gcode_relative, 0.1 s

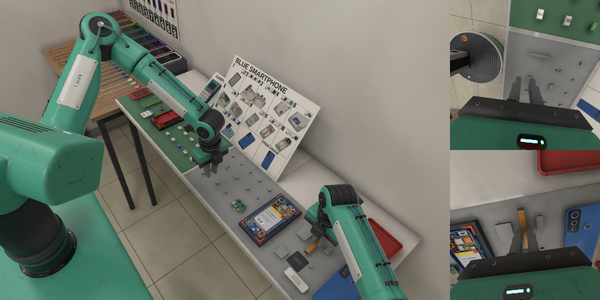R 621 -157 23, -1 0 -100, 1 -100 0, 10. L 503 219 65, -1 0 -100, 100 2 -1, 17. Base. Camera 138 -329 839, 43 55 -71, 80 -61 1

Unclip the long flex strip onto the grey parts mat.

T1 G91 G1 X0.2 Y0.5 Z-2.2 A0.0 B0.0 C0.0 S9.2
